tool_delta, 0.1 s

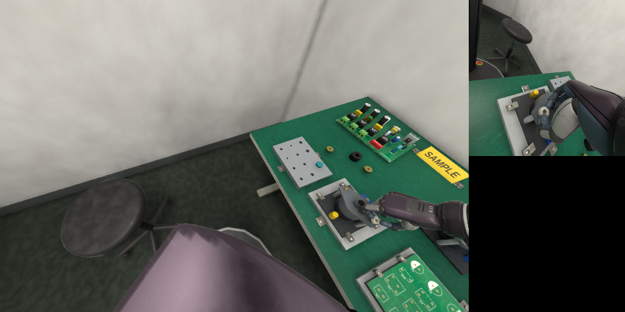R 350 417 80, 1 100 0, -78 0 63, 6, tips 15 25 91, 16 50 91, 5 36 57, -8 34 51, -18 34 46. Base. Camera 1252, 0 84 54, 100 0 0

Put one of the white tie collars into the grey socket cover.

R500501505500500500497t501502499i499498499m500500500r500500500l500499500 B500500500
